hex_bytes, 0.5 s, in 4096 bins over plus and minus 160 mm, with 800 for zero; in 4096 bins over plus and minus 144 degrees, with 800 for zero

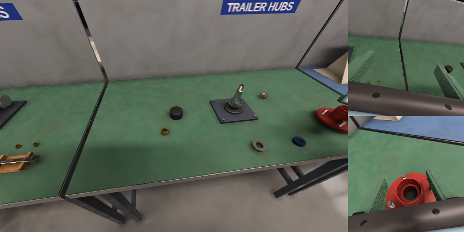R 688 329 390, 61 52 60, 69 2 -72, 71. L -441 39 132, 11 38 92, 99 -2 -11, 110. Base. Camera 429, 0 71 70, 100 0 0

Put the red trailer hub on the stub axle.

6D97FC86C7767FF8535A3800800800800800800000800800800
